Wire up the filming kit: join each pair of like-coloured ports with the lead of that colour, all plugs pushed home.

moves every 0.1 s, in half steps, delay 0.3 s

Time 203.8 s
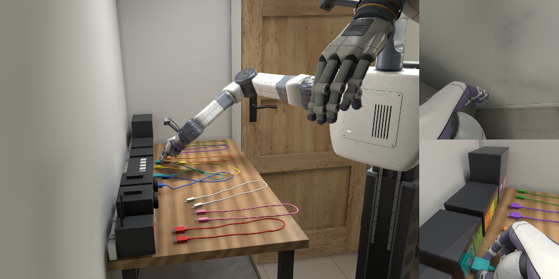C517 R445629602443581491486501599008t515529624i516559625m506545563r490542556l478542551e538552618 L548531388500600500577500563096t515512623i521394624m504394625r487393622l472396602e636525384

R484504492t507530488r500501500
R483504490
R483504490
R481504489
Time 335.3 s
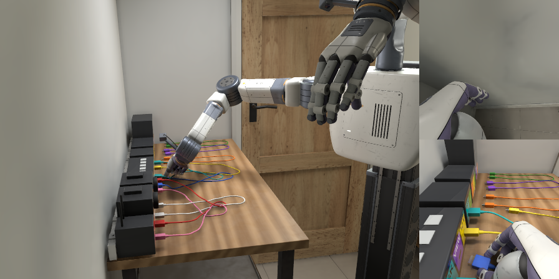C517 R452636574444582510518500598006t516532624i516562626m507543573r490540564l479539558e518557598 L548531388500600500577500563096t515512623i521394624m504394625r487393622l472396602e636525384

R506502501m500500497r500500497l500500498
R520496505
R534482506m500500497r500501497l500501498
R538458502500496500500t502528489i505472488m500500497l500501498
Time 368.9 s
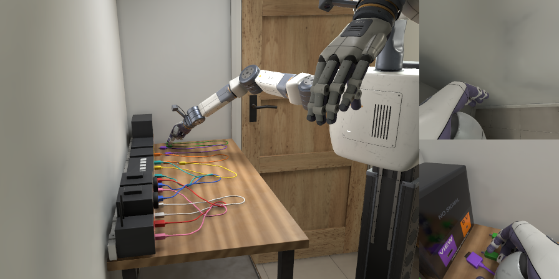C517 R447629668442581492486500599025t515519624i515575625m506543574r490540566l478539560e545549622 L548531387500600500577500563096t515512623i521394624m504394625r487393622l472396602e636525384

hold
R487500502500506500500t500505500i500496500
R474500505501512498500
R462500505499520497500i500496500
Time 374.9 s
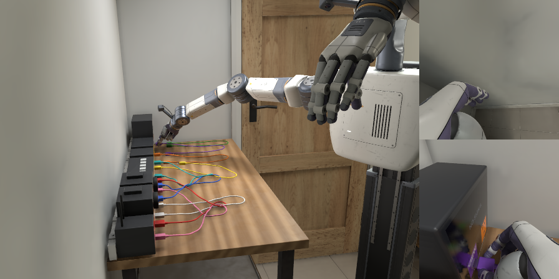C517 R433629667443582494494503600007t514531624i517561626m507545563r489543556l478542551e531557612 L548531388500600500577500563096t515512623i521394624m504394625r487393622l472396602e636525384

R494502494
R491504492i505472487
R489504491
R487506490
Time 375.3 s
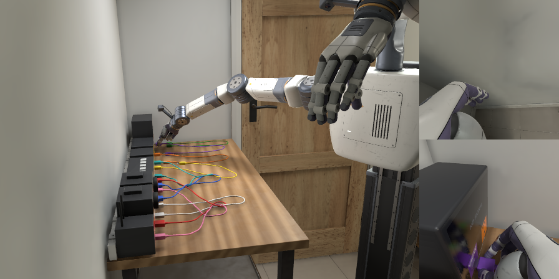C517 R433629666443582494494503600006t514531624i515561626m507544563r489543556l478542551e530557611 L548531388500600500577500563096t515512623i521394624m504394625r487393622l472396602e636525384

R486506489
R484506488
R484506488
R482508487t509526489i504471486
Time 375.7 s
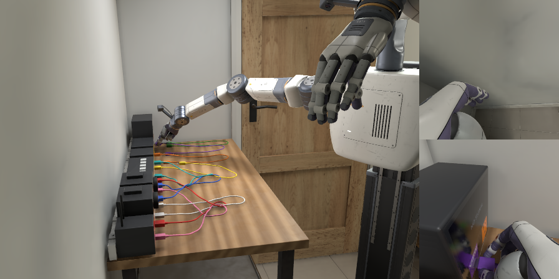C517 R433629666443582495494502600006t513532624i517561626m507544563r489543556l478542551e530557611 L548531388500600500577500563096t515512623i521394624m504394625r487393622l472396602e636525384

R480508486
R480508486
R480508486t511526490i506472487
hold
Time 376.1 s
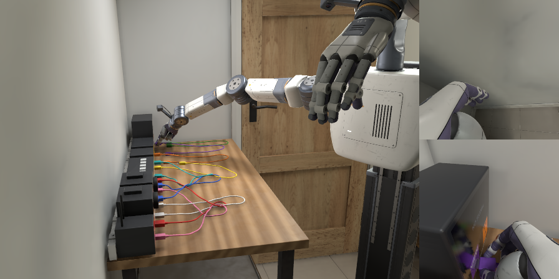C517 R432629666443582495494502600005t512533623i516562626m507544563r489543556l478542551e529558610 L548531388500600500577500563096t515512623i521394624m504394625r487393622l472396602e636525384

R485510486
R489510491t506526490i506471487
R491508492
hold
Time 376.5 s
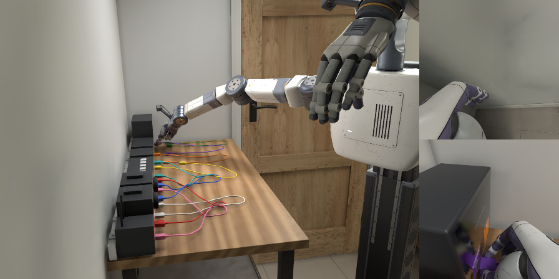C517 R432629666443582495494502600006t512533623i515562625m507544563r489543556l478542551e528559609 L548531388500600500577500563096t515512623i521394624m504394625r487393622l472396602e636525384

hold
hold
Rt506520493i504478491
Rt502507498i501492498
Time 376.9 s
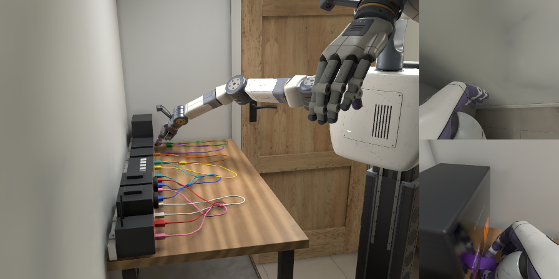C517 R432629666443582495494503600005t510533623i515562625m507544563r489543556l478542551e529558610 L548531388500600500577500564096t515512623i521394624m504394625r487393622l472396602e636525384

Rt500499500i500501500
Rt500496500i500503500
Rt501494500i500504499
R499502497
Rt500498500i500501500
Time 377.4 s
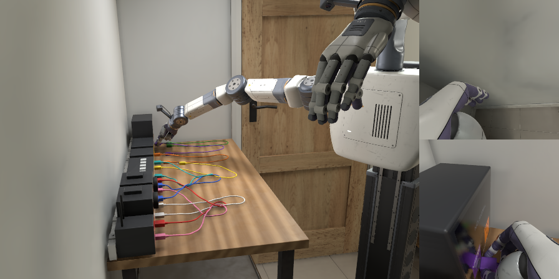C517 R431629666443582494494503600007t510533623i515564626m507544563r489543556l478542551e529558610 L548531388500600500577500564096t515512623i521394624m504394625r487393622l472396602e636525384

hold
hold
hold
hold
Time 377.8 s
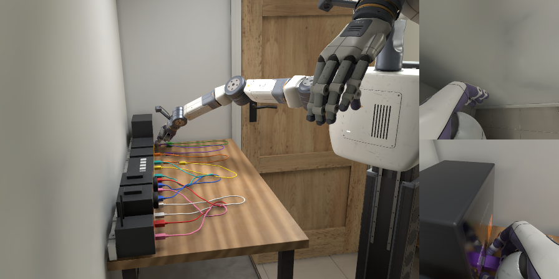C517 R430630665443582494493503600014t510527623i515568625m507544563r489543556l478542551e529559609 L548531387500600500577500564096t515512623i521394624m504394625r487393622l472396602e636525384

R502500501t502499501m500499504r500498503l501498502
R505500503501500503500t503499501m500498507r500499503l500499503
R518502509502496513500t504499501m499499509r500498506l501498506
R533504515501492522500m500498504l500500504
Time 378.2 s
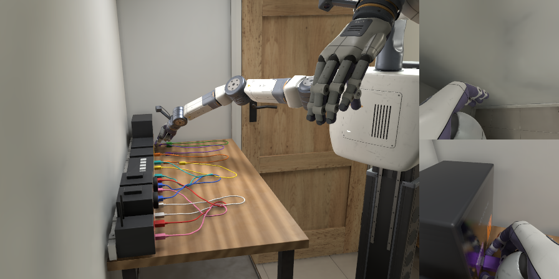C517 R431630665443582494494503600014t510528623i515568626m507544563r489543556l478542551e529558610 L547531388500600500577500563096t515512623i521394624m504394625r487393622l472396602e636525384

R536504515501492526500m500501504r500500504l500500502
R528504508498492522500m500500502r500500502l500500502e531488526 Le500500500
R520504505499492518500m500502503r500500502e526500518
R517506503498494515500m500501502
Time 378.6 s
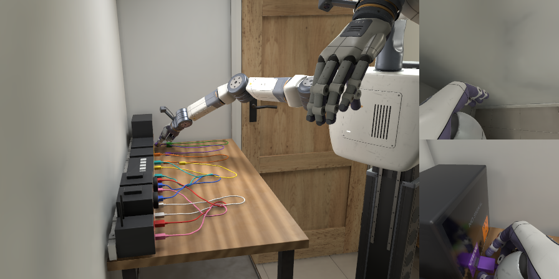C517 R434630667437577493491501600014t514526624i515568626m506542571r490541562l478540556e533556613 L547531387500600500577500563096t515512623i521394624m504394625r487393622l472396602e636525384

R512506503498496511500r500500501l501500501
Rr500499501
hold
Rr500499501l500499501
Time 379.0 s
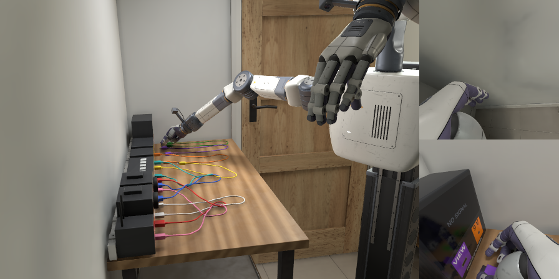C517 R438631668427568489486500599014t514526624i515568626m507543574r490541564l478540558e538555618 L548531387500600500577500563096t515512623i521394624m504394625r487393622l472396602e636525384

hold
R506492501t501492501i500507500
R517478503
R534456506501500498500t500494500
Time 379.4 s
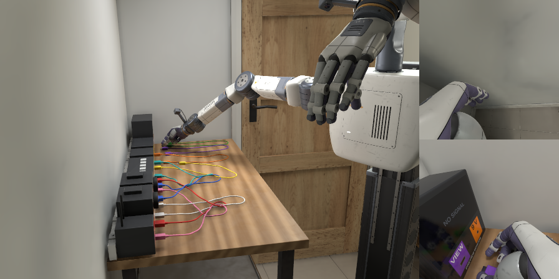C517 R439631668426566488485501599015t514526624i515568626m507544574r490540566l478539559e539555619 L548531388500600500577500563096t515512623i521394624m504394625r487393622l472396602e636525384

R544432505503502495500
R546408505503502490500e560420525
R539392500502502485500e549402508
R528382496501502482500e530394493
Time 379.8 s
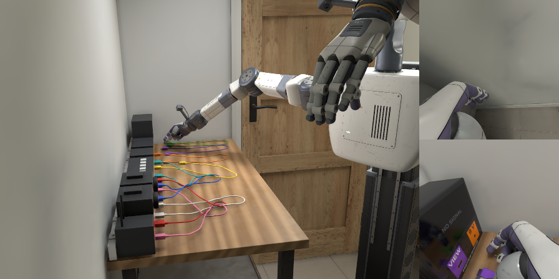C517 R443625669426567489485500599025t515519625i515575626m507544574r490540566l478539559e544551622 L547531388500600500577500563096t515512623i521394624m504394625r487393622l472396602e636525384

R517380491503502479500e514394476
R510388487503502479500e507406469
R507400488501502482500
R505422491500502488500
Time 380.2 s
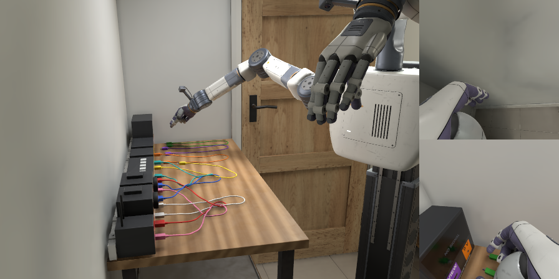C517 R451604669434574492488500599025t515519624i515575626m507544574r490540566l478539559e554533624 L548531388500600500577500563096t515512623i521394624m504394625r487393622l472396602e636525384

R505442496500500493500
R504466498
hold
R500498500
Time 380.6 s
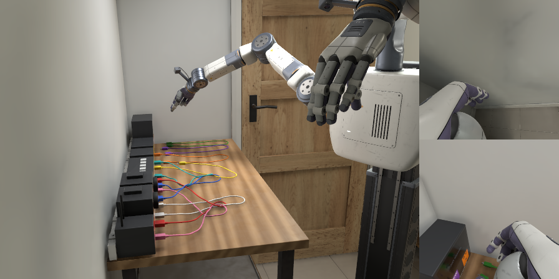C517 R453585667442581494489499599025t515519624i515575626m507544574r490540566l478539559e556518619 L548531387500600500577500564096t515512623i521394624m504394625r487393622l472396602e636525384

hold
hold
hold
hold
R500502500 L500504500
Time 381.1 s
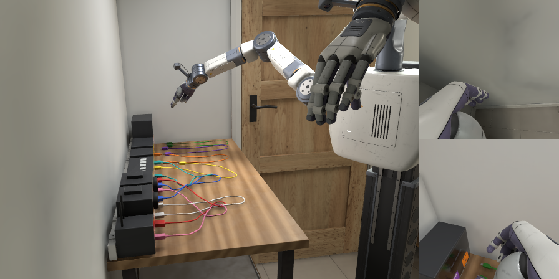C517 R453582667443582494489500599025t515519624i515575626m507544574r490540566l478539559e558516619 L548531388500600500577500563096t515512623i521394624m504394625r487393622l472396602e636525384

R500512500e500512500 L500512500e500512500
R500526500e500526500 L500526500e500526500
R500540500e500540500 L500538500e500538500
R500548500e498544499 L500548500e501546498
R500556500e496548500 L500556500e501552498
R500554500e497550501 L500556500e501552498
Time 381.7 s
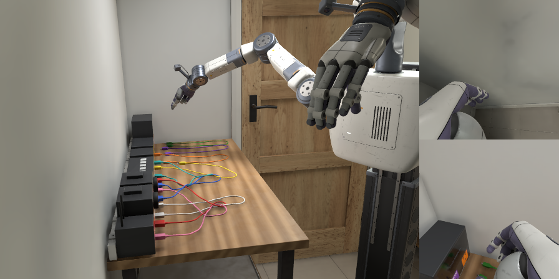C517 R454584667443582494489500599025t515519624i515575626m507544574r490540566l478539559e558518619 L548534388500600500577500563096t515512623i521394624m504394625r487393622l472396602e636528384

R498546499e500548500 L498548499e500546500
R500542500e500546500 L500544500e499544502
R500546500e500546500 L500546500e500546500
R500546500e500546500 L500546500e498546499
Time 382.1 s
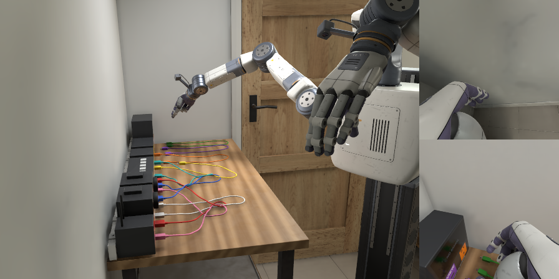C517 R453595667443582494489500599025t515519624i515575626m507544574r490540566l478539559e557528619 L548545388500600500577500564096t515512623i521394624m504394625r487393622l472396602e636538384

R500546500e500546500 L500544500e498546499
R500546500e500546500 L500544500e500544500
R500544500e500546500 L500546500e500544500
R500544500e500546500 L500544500e500546500
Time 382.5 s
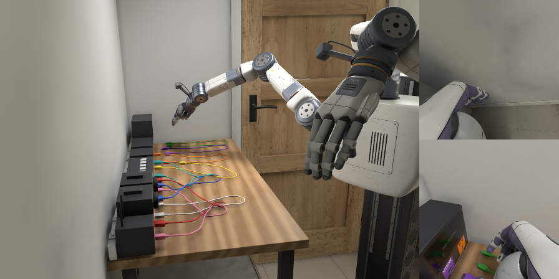C517 R453604667443582494489500599025t515519624i515575626m507544574r490540566l478539559e557537619 L548554388500600500577500563096t515512623i521394624m504394625r487393622l472396602e636547384

R500544500e500544500 L500544500e497546501
R500542500e500544500 L500542500e499542502
R500532500e503540499 L500532500e498536503
R500518500e504528500 L500518500e498524503
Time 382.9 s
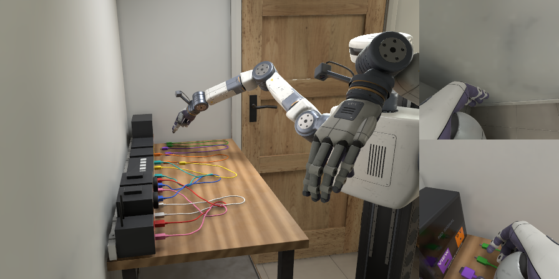C517 R453614667443582494489500599025t515519624i515575626m507544574r490540566l478539559e557547619 L548563388500600500577500563096t515512623i521394624m504394625r487393622l472396602e636556384

hold
hold
hold
hold
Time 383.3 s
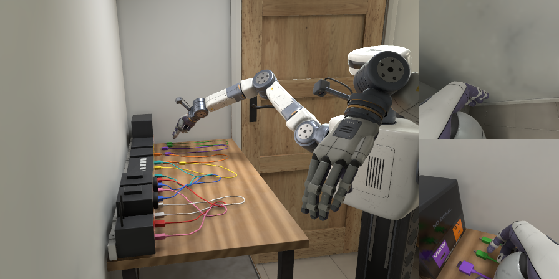C517 R453621667443582494489499599025t515519624i515575626m507544574r490540566l478539559e558555619 L547570388500600500577500563096t515512623i521394624m504394625r487393622l472396602e636564384

R500502500
R500502500
R494510499500504500500
R486520496500510500500
R478530494500516500500
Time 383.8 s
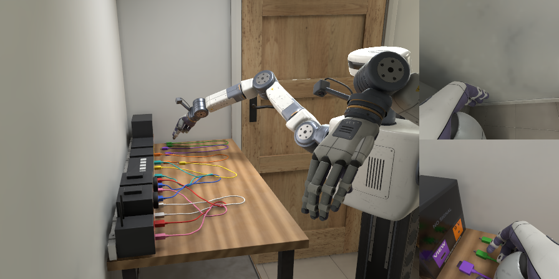C517 R453620667443582494489500599025t515519624i515575626m507544574r490540566l478539559e558555619 L547570388500600500577500563096t515512623i521394624m504394625r487393622l472396602e636564384

R476536493500520500500
R478532494500516500500
R484524495
R492514498
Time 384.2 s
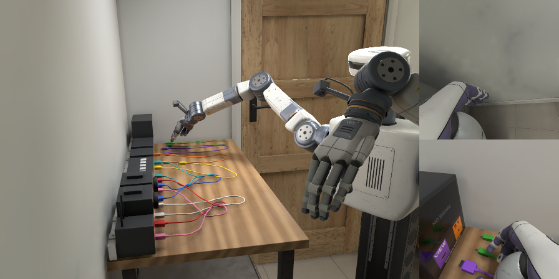C517 R450625666443582498497500600025t515519624i515575626m507544574r490540566l478539559e554556618 L548570388500600500577500563096t515512623i521394624m504394625r487393622l472396602e636564384

hold
R498500499
hold
hold
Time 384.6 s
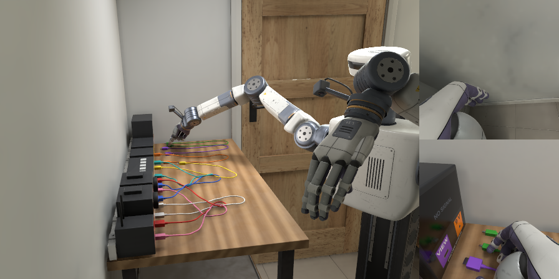C517 R448629666443582501502500600025t515519624i515575626m507544574r490540566l478539559e549560617 L547570388500600500577500563096t515512623i521394624m504394625r487393622l472396602e636564384

R486518508498496499500t500505500i500494500
R473532514498492499500
R474538512t500505500i500494500
R485530505500496500500t500504500i500493499
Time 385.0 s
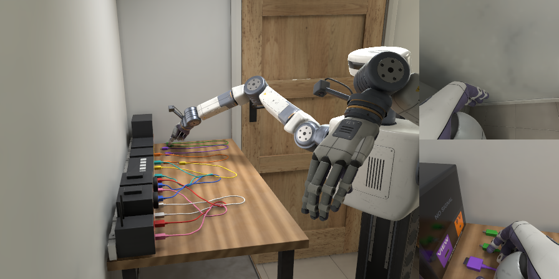C517 R447629666443582501502500600025t515519624i515575626m507544574r490540566l478539559e548560617 L548570388500600500577500563096t515512623i521394624m504394625r487393622l472396602e636564384

R496516500t500504500i500494500
R500506500i500494500
Rt500504500i500495500
Rt500504500i501494500
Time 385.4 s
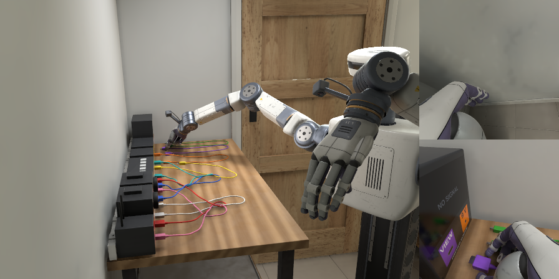C517 R443636667443582498498501600015t515525624i515566625m507544574r490540566l478539559e544567617 L547570388500600500577500563096t515512623i521394624m504394625r487393622l472396602e636564384

R500506500t500504500i501494500
Rt500505499i501494498
Rt500516495i502485494m500500498r500501498l501501498
Rt502526490i504475488m500500497r500500497
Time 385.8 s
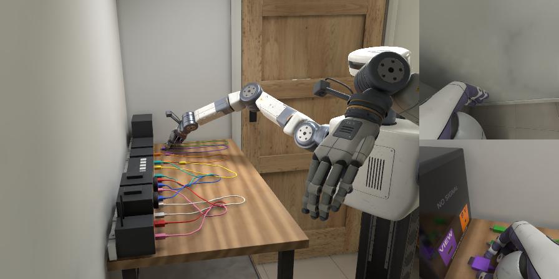C517 R443636667443582498498500600010t516528625i516561626m507544574r490540566l478539559e544567617 L548570388500600500577500563096t515512623i521394624m504394625r487393622l472396602e636564384

Rt502529488i505473487l501501497
Rt502529488i505473487m500500497r500500497
Rt502528489m500500497r500500497l501500498
R499496502m500500497l500500498
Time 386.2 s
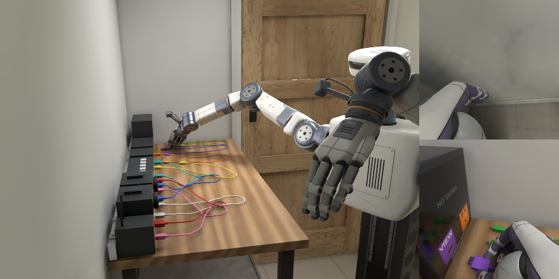C517 R443636667443582498497501600007t516530624i517559625m507544572r490540564l479540558e544567617 L548570387500600500577500563096t515512623i521394624m504394625r487393622l472396602e636564384

R500482500m500500497r500500497l500500498
R496468502500498500500t502526491i505476490m500500497l500500498
R493460503500494500500t501517495i503484494m500500497r500501497l500501498
R486468503500492500500t501513497i502488496m500500497r500501497l500501498
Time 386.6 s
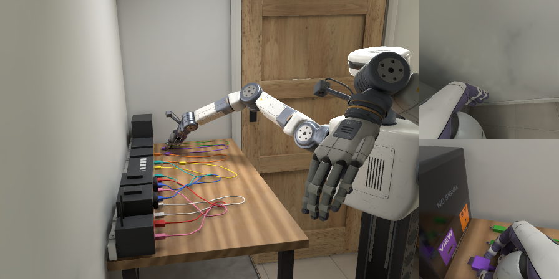C517 R443636667443582498497501600007t516530624i516559625m507544569r490540561l479540555e544567617 L548570388500600500577500563096t515512623i521394624m504394625r487393622l472396602e636564384

R478486501i502487496m500500497l500501498
R478502498r500501498
Rt501514496m500501498l500501499
hold
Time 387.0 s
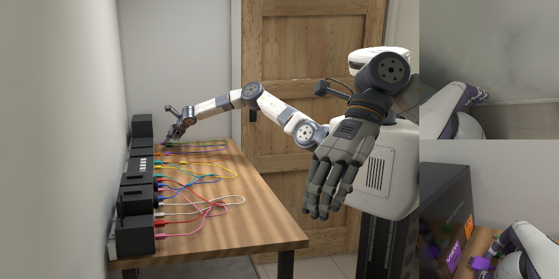C517 R441629668443582496494500600008t516529624i516560625m507544565r490541557l478541552e545566618 L548570387500600500577500563096t515512623i521394624m504394625r487393622l472396602e636564384

Rr500502499
hold
hold
R491502499499498502500
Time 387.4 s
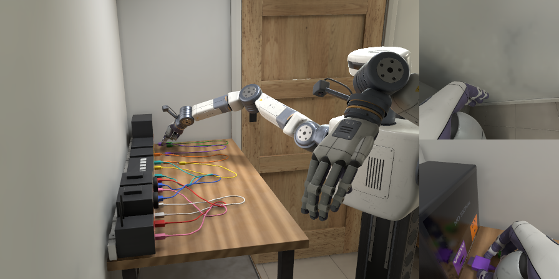C517 R439629668443582496493501600008t516529624i515560626m507545563r490542556l478542551e543569617 L547570388500600500577500563096t515512623i521394624m504394625r487393622l472396602e636564384

R485500498497494501500
R483500497
R488500497
R492500498
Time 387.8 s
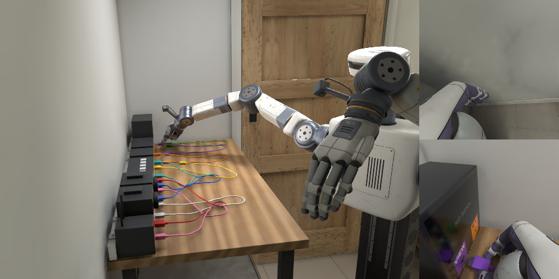C517 R438629667443582495493501600008t516530624i515560626m507545563r490543555l478542551e543569617 L548570388500600500577500563096t515512623i521394624m504394625r487393622l472396602e636564384

R494498499
R497500501
R497504501
R496504500
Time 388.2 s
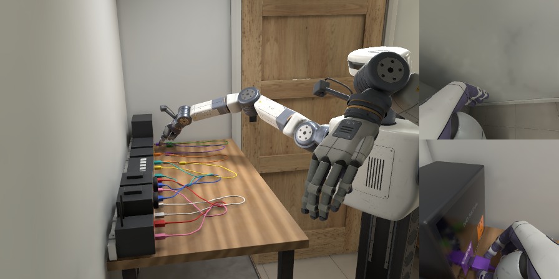C517 R436629667443582493491502600008t515530624i515560626m507545563r490543555l478542551e542572617 L547570388500600500577500563096t515512623i521394624m504394625r487393622l472396602e636564384

R496500500
R495498497t503516495i503484494
R493500496t504519494i504481492
R493502496t504522493i504478491
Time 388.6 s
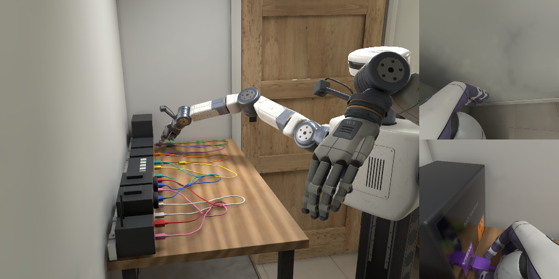C517 R435630667443582493491502600008t514530624i515560626m507545563r490543555l478542551e541572617 L548570388500600500577500563096t515512623i521394624m504394625r487393622l472396602e636564384

Rt504524491i504475489
R495504497t505527490i504473488
Rt505528489i505472487
hold
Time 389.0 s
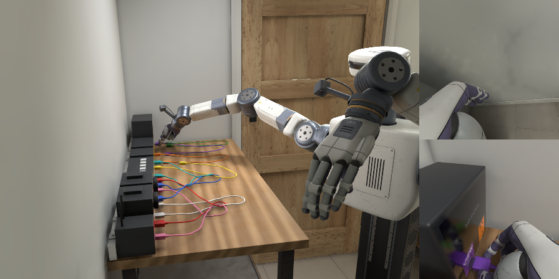C517 R435629667443582494491501600007t514530624i516560625m507545563r490543555l478542551e541573617 L548570388500600500577500563096t515512623i521394624m504394625r487393622l472396602e636564384

R495504497
R491504495
R488504493
R488504493
